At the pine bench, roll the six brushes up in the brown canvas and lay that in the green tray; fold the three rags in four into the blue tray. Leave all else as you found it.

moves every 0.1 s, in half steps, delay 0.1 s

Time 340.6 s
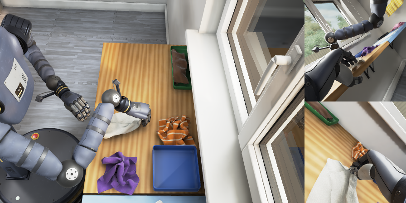C553 R501759419514599501598486510000t518545624i523557627m505546625r487547622l472549610e439731342 L431766421554565446454576545044t515482624i521424625m504424625r488422622l473421609e347750522

R490510497
R489508495
R490508497
R492506499
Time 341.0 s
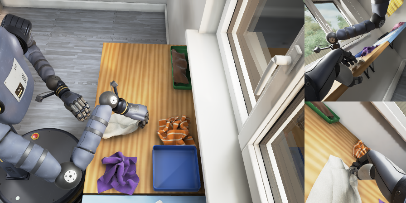C553 R499761418514599501599486510000t518545624i523557627m505546625r487547622l472549610e437733341 L431766421554565446454576545044t515482624i521424625m504424625r488422622l473421609e347750522

R496504500
R498502500
hold
hold
L504498498500494502500r500501500l499501500
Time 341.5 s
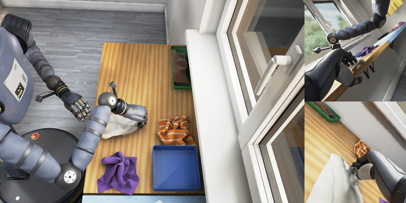C553 R498762418514599501599486510000t518545624i523557627m505546625r487547622l472549610e436733340 L431766421554565446454576545044t515482624i521424625m504424625r488422622l473421609e347750522

L510498495502488504500t500499500r500502500l499502500e518506498
L515496494505480506500t500495500i500503500m500501500
L519494494507476507500t500498500i500502500m500502500r500502500l500502500
L519494490507474509500t500495500i500503500
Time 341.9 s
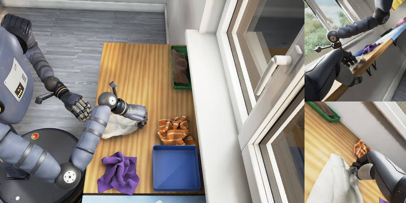C553 R498762418514599501599486510000t518545624i523557627m505546625r487547622l472549610e436733340 L433766420557567453448574542042t515481624i521425625m504424625r488424622l472422609e350752521

L519494490507474511500t499500500i500501500m500502500r500502500
L519492490507474511500t500497500i500502500m500501500l500501500
L519494492507474509500t500501500i501500500l500502500
L521494492505474510500i500501500m500501500r500501500
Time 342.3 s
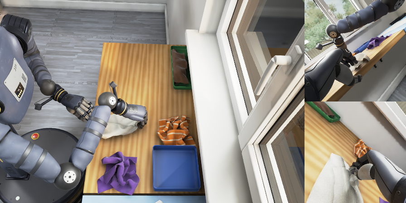C553 R498762418514599501599486510000t518545624i523557627m505546625r487547622l472549610e436733340 L438764419560574468435568534037t515478624i521427625m504426625r488426622l472424609e353759512

L521494492503476510500t500501500m500500501r500501500
L519496492503482508500m500502500
L519498494502490504500m500501500r500501500l500501500e517514470
L522498496t500495499i500502499m500502499
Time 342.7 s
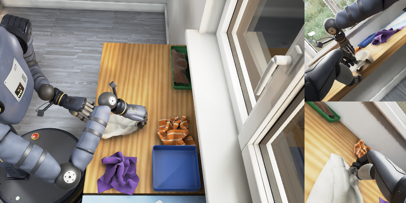C553 R498762418514599501599486510000t518545624i523557627m505546625r487547622l472549610e436733340 L442764418559579481425562524037t515479624i521428625m504427626r488427622l472425609e352764498

L522498498t501500500i500499500r500501500
L520500498t500496500i500502500m500502500
L516500498t500500501i500500501r500501500l500501500
L514500498t500496500i500502500r500504500l500504500
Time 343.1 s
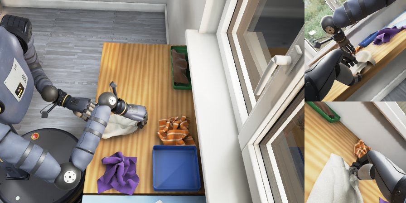C553 R498762418514599501599486510000t518545624i523557627m505546625r487547622l472549610e436733340 L447763417559579482425562523033t515477624i521429625m504429625r488428622l472426609e357766495

L514500496t500502500i501500500r500501500l500501500
L510500497i501500500
L506500497i500499500
hold
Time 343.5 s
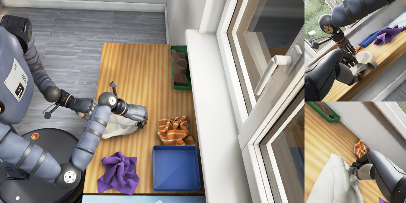C553 R498762418514599501599486510000t518545624i523557627m505546625r487547622l472549610e436733340 L450763416559579482425562523031t515476624i522430625m504430625r488430622l472428609e360767494

hold
hold
Rt502532481i496474488m501492494r500501500l500501500 Lt500499500i500501500m500501500r500502500l500502500
Rt500519491i497483493m500498497r500504500l500504500 L502502500t500491498i500505499m500503499r500504500l500504500
Rt498498499i498497497m500510500r500508500l502506499 L502504500t502480495i500511498m500506499
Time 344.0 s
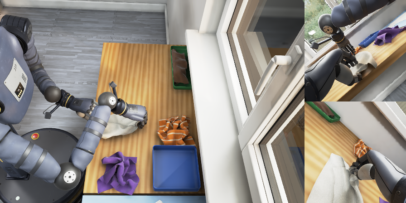C553 R498762418514599501599486510000t518545624i523557627m504546625r487547622l472549610e436733340 L450763416559579482425562523032t515476624i521429625m504430625r488430622l472428609e360767494

Rt498495501i499496498m500508501l500506500 Lt502477493i499512497m500507498r500504500l500504500
Rt497485501i499503498m501515501r501508500l500510500 L500502500t503474489i499515495m500509497r500504500l500504500
Rt497489501i499500498m501510501r500505500l499506500 L498504500t498509504i500499502m500503501r500505500l500505500
Rt499487500i499507499m501511500r500509500l500509500 L496504500t498515507m500501502
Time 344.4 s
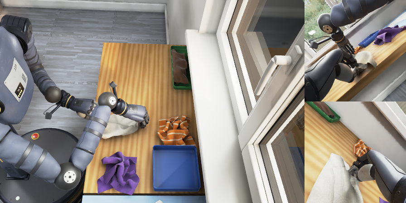C553 R498762418514599501599486510001t516539624i521556626m503555625r487555622l472557609e436733340 L450764416559579482425562523000t517453617i520442622m504438623r488435622l472433609e360767494

Rt500496500i500504500m500503500r500505500l500505500 L496502502t499509505i500497502m500498502r500504500l500504500
Rt501496500i500506501m500504500r500507500l500507500 L496502502t502483493i500510496m500505498r500504500l500504500
Rt501497500i500505501m500503500r500506500l500505500 L496504500t500500501i500502500m500503500
Rt500496500i500505500m500504500r500506500l500505500 L494504501t499503503i500501502m500503501r500503500l500503500
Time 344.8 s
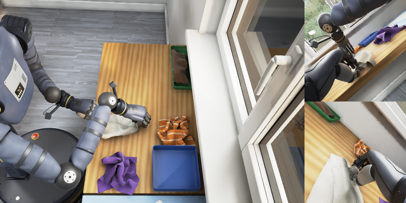C553 R498762418514599501599486510019t515529624i521563625m504564625r487563622l472565609e436733340 L449765416559579482425562523004t516459622i521441624m504439624r488440622l472438609e359767495

Rm500503500 L494502501t499507504i500499502m500502501r500505500l500505500
Rt500496500i500504500m500504500r500504500l500504500 L496502502t500500501i500504500m500504500r500505500l500505500
Rt500496500i500504500l500504500 L498502502t500496500i500506500m500505500r500505500l500506500
Rt500496500i500504500m500504500r500504500l500504500 L498502500t500496500m500504500r500505500l500506500
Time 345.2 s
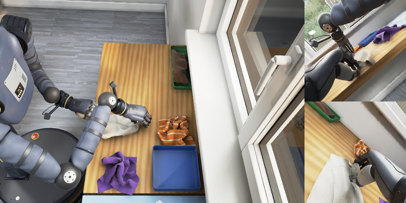C553 R498762418514599501599486510028t515525624i521568625m504568625r487569622l472571609e436733340 L448765417559579482425562523003t515461624i521443625m504443625r488445622l472443609e358766495

Lt500496500i500506500m500504500r500505500l500506500
Lt500495500i500507499m500505500r500505500
Lm500505500
Lt500495499i500506498m500505500
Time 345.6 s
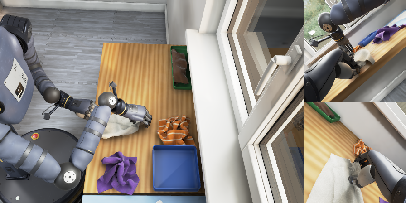C553 R498762418514599501599486510035t515522624i521572625m504572625r487573622l472574609e436733340 L448766417559579482425562523000t515458625i521448626m504449625r488451622l472450610e357766495

Lt502485494i499510496m500503498
Lt504470486i498518492m501507495
Lt506459477i497523488m501510493
hold
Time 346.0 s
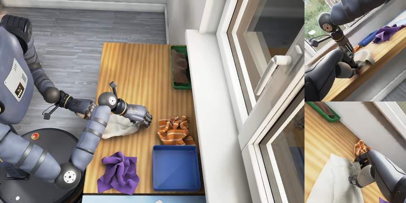C553 R498762418514599501599486510036t515522624i521572625m504572625r487573622l472574609e436733340 L448766417559579482425562523000t514457625i521451625m504452625r488453622l472451609e357766495

hold
hold
R500492498500498500500l500501500 Lm498510495
R500482496500496500500t500499500i500501500m500501500r500501500
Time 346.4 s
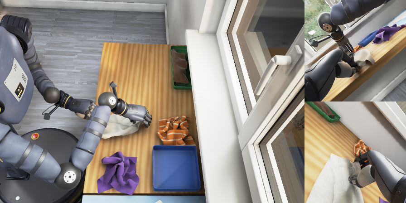C553 R498762418514599501599486510036t515522624i521572625m504572625r487573622l472574609e436733340 L448766417559579482425562523000t515454624i522449626m507451625r488453622l472451609e357766495

R499468492500494498500e508482485 L500498500t505464479
R497456490500492496500t500498500i500502500m500502500r500501500l500502500e510476481
R493448487502490496500m500501500 L500498500t507467480
R488450481502488496500m500501500r500501500 L500498502
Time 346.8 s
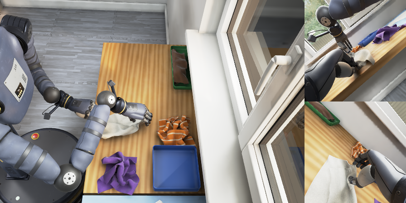C553 R497755416515599502598484515038t515521624i521573625m504574625r487574622l472576609e438730338 L448766417559579482425562523000t513451623i522450626m502451625r488453622l472451609e357766495

R481460470501486492500 L498494502
R470470461503482490500t500499500i500501500m500501500r500501500 L498490504500502500500
R461480452505480487500 L499484508500506498500
R454486447505478487500r500501500l500501500 L499478512500508498500
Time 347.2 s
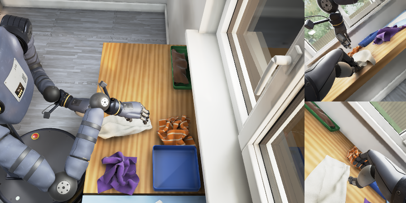C553 R493746410521598505594479525040t515520624i521574625m504575625r487575622l472577609e435727327 L448764417559579481425562523000t513450623i522450626m502451625r488453622l472451609e358766496

R452490445505478487500 L499474512500510498500
R452490445507478487500t500499500 L500472514500510498500
R452492445507478487500e424472410 L500472514500510498500
R454490445507478487500i500501500m500501500r500501500l500501500e420458412 L498472514500510498500
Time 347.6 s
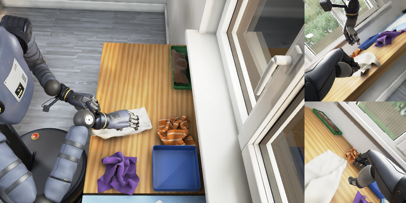C553 R483743399529595514586468539041t514519624i521575625m504575625r487576622l472578609e421726308 L448759420559578477428563529000t513450623i522450625m502451625r488453622l472451609e362765503

R454490445509476487500 L498474514500510498500t502507502i499499500m502498500r500496500l500496500
R454490445509476487500t501499500 L499476512498510498500
R456490448509480489500 L499482508t501505500i500501499m501499500l500497500
R461492454507482491500 L499488506500504500500t501491496i500508497m500502499
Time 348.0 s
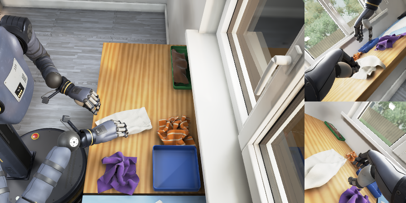C553 R473741387536590525574457551043t515518624i521576625m504576625r487577622l472578609e402715290 L448753423558577472431564534000t514454624i521447626m504450625r488450622l473448609e366761510

R472494467505486493500 Lt501490495
R484496480504492498500 Lt501497498i499504499m499500500
R493498491502496500500 Lt500501500i499502500m500499501
Lt500501500
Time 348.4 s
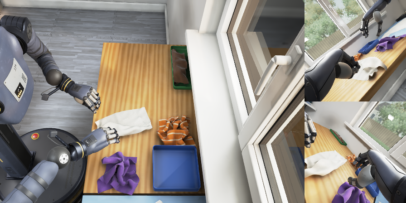C553 R466739379538587532566451556043t515518624i521576625m504576625r487577622l472578609e389704282 L447751423557577471432564535000t514453622i523448626m503450625r488449622l473447609e368761512

L500500500
hold
Li500502499
Lm499499500
L500502500500498500500t500501499i500501499m499498500l500499500
L500504498500496498500t500504500i500499500m499497500r500499500
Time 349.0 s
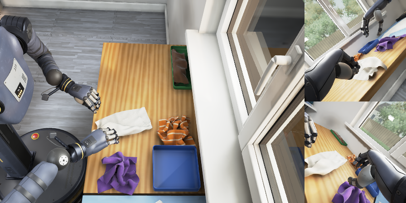C553 R466739379537587533566451557043t515518624i521576625m504576625r487577622l472578609e389704282 L447752423557577471432564535000t514455623i523448626m503450625r488449622l473447609e368761512

L500508496500496498500t499512501i501491501m500491501r500492500l499493500
L497510494500496498500t500508501i500494501m500494501r500496500l500496500
L497508494498494498500t500511501i500490500m500491500r500492500l500491500
L498510496498492498500t501503501i499498500m501497500r500497500l500497500
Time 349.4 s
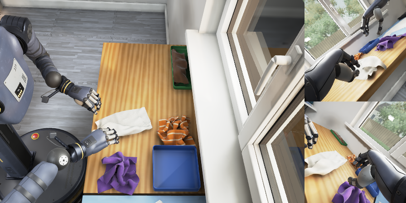C553 R466739379537587533566451557043t515518624i521576625m504576625r487577622l472578609e389704282 L447753423559576473431565533006t513463623i523442627m503443626r488444622l472442609e365762510

L498510496500494496500t501507501i499493500m501493500r500492500l500493500e482506486
L497510494500494496500t501502500i499499499m501498500r500497500l500497500e484504486
L500510496498494498500t501507500i499494499m500493500r500492500l500492500
L500510496498494498500t500501500i499500500m500499500r500499500l500498500
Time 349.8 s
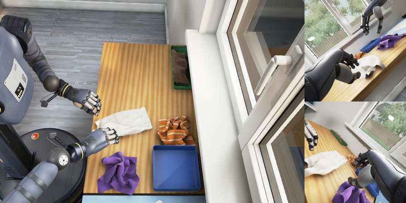C553 R466739379537587533566451557043t515518624i521576625m504576625r487577622l472578609e389704282 L447755422562574475431567528019t514470624i522436626m504437626r488437622l472435609e360763506

L497512494500492498500t501506501i499493500m500493500r500493500l500493500
L497510494500492498500t500501500i500499499m500499499r500499500l500499500
L497510494500494498500t500507500i500493499m500493499r500492500l500493500
L500510496500494498500t500501500i500499500m501500500r500499500l500499500
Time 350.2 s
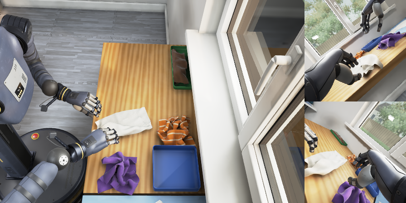C553 R466739379537587533566451557043t515518624i521576625m504576625r487577622l472578609e389704282 L447758421564573478431568524028t515474625i521432626m504432626r488432622l472430610e356764501

L500510496500494496500t500507500i500492500m500493500r500492500l500492500
L498512496500494496500t500501500i500498500m500499500r500499500l500498500
L497510494498494498500t500508500i500492500m500492500r500492500l500492500
L497510494498494498500t500501500i500499500m500499500r500499500l500499500
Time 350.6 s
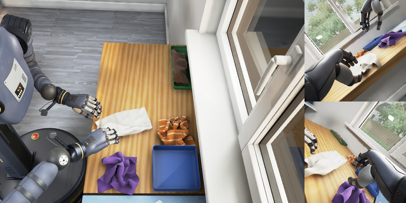C553 R466739379537587533566451557043t515518624i521576625m504576625r487577622l472578609e389704282 L446760420567572480431570521038t515479624i521426625m504427625r488426622l472424610e351764497

L500512496500494498500t500508500i500493500m500492500r500492500l500493499
L500516496t501501500i500499500m500499500r500499500l500500499
L500520496500498500500t501508500i500493500m500493500r500493499l500493500
L500522496t500501500i500499500m500499500r500500499l500499500
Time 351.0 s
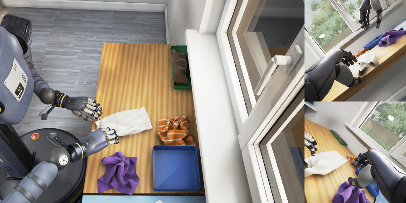C553 R466739379537587533566451557043t515518624i521576625m504576625r487577622l472578609e389704282 L446763419568571482431570518049t515485624i521421625m504421625r487420622l472419609e348764494

L500524496t500507500i500494500m500493500r500494500l501497500
L498524498t500501500i500499500m500499500r500499500l500499500
L498522498t500505500i500495500m500495500r500494500l501497500
L500520498
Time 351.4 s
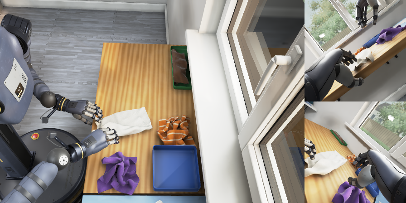C553 R466739379537587533566451557043t515518624i521576625m504576625r487577622l472578609e389704282 L446768418568571483431571517059t515490625i521417625m504416625r487416622l473415609e346764493

L502520498r500497500l500499500
L502518498t500502500l499499500
L500516498l499499500
L500512500l500499500
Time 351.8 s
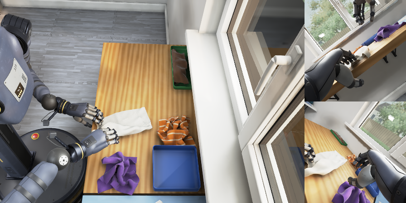C553 R466739379537587533566451557043t515518624i521576625m504576625r487577622l472578609e389704282 L446772417568571483431571517064t515493625i521414625m504414625r487413621l473413609e345764492

Ll500498500
hold
hold
L500502500
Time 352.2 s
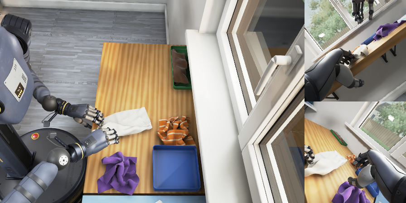C553 R466739379537587533566451557043t515518624i521576625m504576625r487577622l472578609e389704282 L446774417568571483431571517065t515493625i521413625m504413625r487413622l473411609e345764492

L498504500t500498500i500502500m500502500r500502500l500502500
Lt500495500i500503500r500506500l500506500
L496502502t500497500m500503500r500503500l500501500
L496500502500500500500t500493500i500505500r500505500l500504500
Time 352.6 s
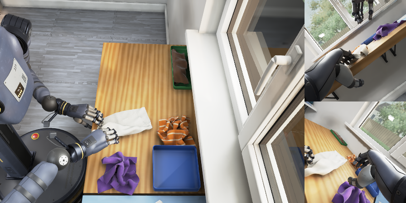C553 R466739379537587533566451557043t515518624i521576625m504576625r487577622l472578609e389704282 L446774417569571483431571517063t515492625i521414625m504413625r487415622l473414610e345764492

L496498500t501483498i500511499m500506499l500503500
L496498500t500497500i500505500m500505500
L496498500t500499500i500505500m500505500r500503500l500503500
L496498500i500504500m500505500
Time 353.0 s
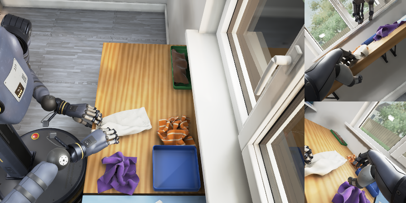C553 R466739379537587533566451557043t515518624i521576625m504576625r487577622l472578609e389704282 L445773418569570483432571517047t516479624i521419625m504417625r487420622l473418609e344764493

L496498500t500497500i500502500m500501500r500503500l500503500
L496498500t501483497i499508499m500504499r500503500
L496496502t500496500i500505500m500505500r500505500l500503500
Ll500504500
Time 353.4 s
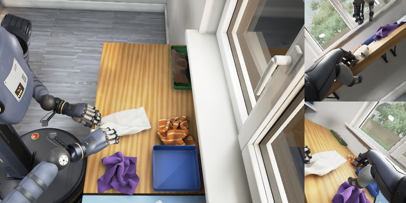C553 R466739379537587533566451557043t515518624i521576625m504576625r487577622l472578609e389704282 L444773418569571483431571517043t515478624i521421625m504420625r487423622l473421609e343763493

L498496500t499504501i500504500m500504500r500505500
L498496500i500504500m500505500l500504500
L496496500t500497500i500505500m500505500r500505500l500504500
L496496500i500504500m500505500l500504500
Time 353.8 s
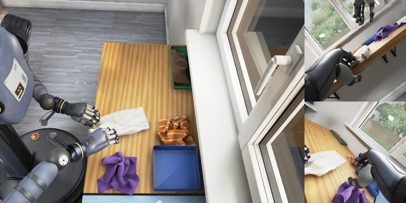C553 R466739379537587533566451557043t515518624i521576625m504576625r487577622l472578609e389704282 L444772418569571483431571517037t515477624i521426625m504425625r487428622l473425609e343763493

L496496500t500497500i500504500m500505500r500504500l500504500
L496496502t500497500i500504500m500505500r500503500l499504500e503500506
L496496502t500497500i500504500m500505500r500504500l499504500e503500506
Lt500496500i500504500m500506500l500504500e500500502
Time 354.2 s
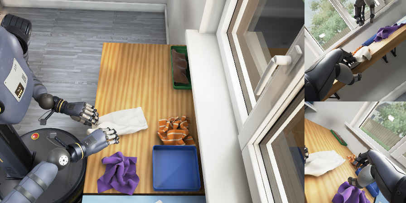C553 R466739379537587533566451557043t515518624i521576625m504576625r487577622l472578609e389704282 L443771418569571483431571517029t515474624i521430625m504430626r488433622l473430609e343763494

L496498500t500496500i500504500m500506499r500504500l500505500
L496496500t500496500i500505500m500507499r500503500
L496496500t500497500i500505500m500507499r500505500l500504500
L496498500t500497500i500505500m500506500r500503500
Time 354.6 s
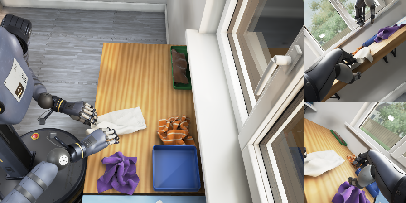C553 R466739379537587533566451557043t515518624i521576625m504576625r487577622l472578609e389704282 L442770418569571483431571517020t515469624i521435625m504435626r488437622l472436609e342763494

L496498502t500496500i500505500m500506500r500504500l500504500
L496498502t500496500i500505500
L498498500t500496500i500506500m500506499r500503500l500503500
L498498500t500498499i500503499m501504498r500505500l500505500
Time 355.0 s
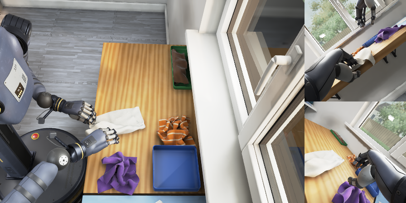C553 R466739379537587533566451557043t515518624i521576625m504576625r487577622l472578609e389704282 L441769419569571483432571517011t515465624i521440626m503440626r488442622l472440609e342762494

Lt501488496i499508497m501506497r500506500l500506500
Lt500499500i500503499m500502499r500504500l500504500
Lt500493498i500506498m500503499r500503500l500503500
L500500502t502482493i499513496m500506498
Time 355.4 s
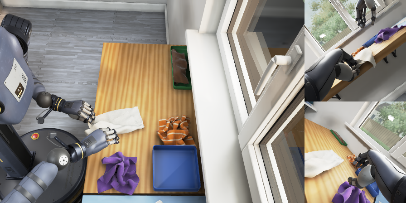C553 R466739379537587533566451557043t515518624i521576625m504576625r487577622l472578609e389704282 L441769419569571483432571517001t516459623i521444625m504444625r487447622l472446610e342762494

Lt504469484i499519492m501510496
Lt505469482i498520491m501510495r500502499
L500502500t506469482i500521490r500502500l500501500
Lm500509496
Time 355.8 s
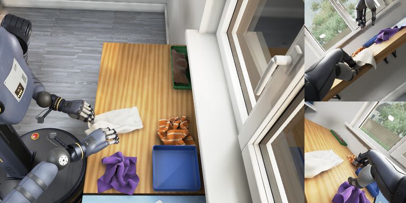C553 R466739379537587533566451557043t515518624i521576625m504576625r487577622l472578609e389704282 L441768419569571482432571517000t513457622i518445625m504447624r487449622l472447610e342762495

Ll500501500
Li496520491
Lr500502500l500501500
Lt506471484
Ll500501500
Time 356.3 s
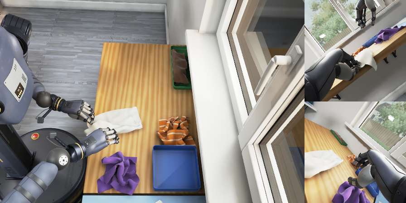C553 R466739379537587533566451557043t515518624i521576625m504576625r487577622l472578609e389704282 L441768419569571483432571517000t513454621i523447625m503447624r487450622l472449610e341762494

Li496520490m502509496r501506497
L504500502500502500500t506471483m502510496l500501500
L506496503500508502500
L509486505501518506500
L513476507501526506500
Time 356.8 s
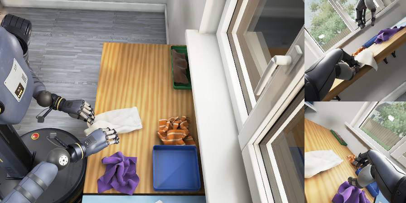C553 R466739379537587533566451557043t515518624i521576625m504576625r487577622l472578609e389704282 L441768419568571481432570520000t514454621i523447625m505447625r487453621l472450610e343762496

L515470508503530506500
L517466508503532508500
L517462508505534510500i496521490r500501500
L515458508507534511500
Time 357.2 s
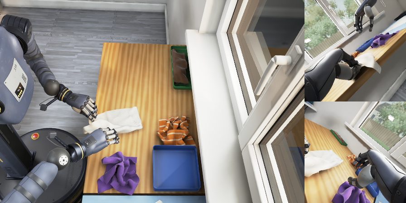C553 R466739379537587533566451557043t515518624i521576625m504576625r487577622l472578609e389704282 L444762420559575469434566536000t514453621i523447625m505446625r488456619l472450610e360760512

L515454508507534513500
L515450510507532513500r500499501
L513446511509532513500l500501500
L513444509511532513500m500511494
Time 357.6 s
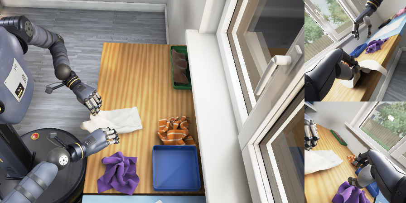C553 R466739379537587532566451557043t515518624i521576625m504576625r487577622l472578609e389704282 L447752422543581461440558555000t513453621i522447625m505446625r488456620l472450610e386748528

L513446509513532511500
L515448510513532511500
L514446515511530511500
L512446519509528509500e539408526
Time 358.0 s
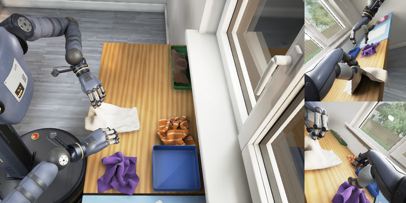C553 R466739379537587532566451557043t515518624i521576625m504576625r487577622l472578609e389704282 L450741424527588461452547574000t512453621i522448625m505446626r488456620l472451610e406728536

L507450527509524505500
L504452536507520505500
L503462542504516504500
L501474544502512502500
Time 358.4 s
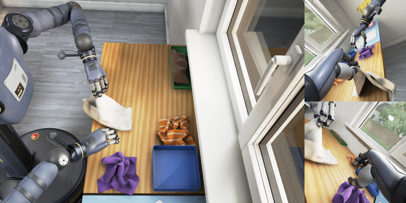C553 R466739379537587533566451557043t515518624i521576625m504576625r487577622l472578609e389704282 L451730430516592464465540585000t512453621i522448625m505445626r488456620l472451610e410711542

L497490549498508500500
L496506553494504499500
L496516555492502499500
L496520551492500499500
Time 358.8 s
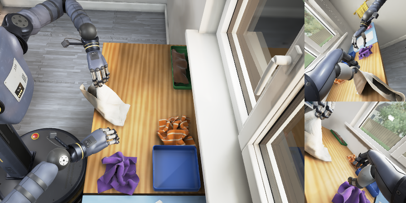C553 R466739379537587533566451557043t515518624i521576625m504576625r487577622l472578609e389704282 L451727441514591462470541586000t512453621i522449625m505445626r488456620l472451610e400704549

L498518538494500499500
L499512524
L499506512
L500502504500500500500
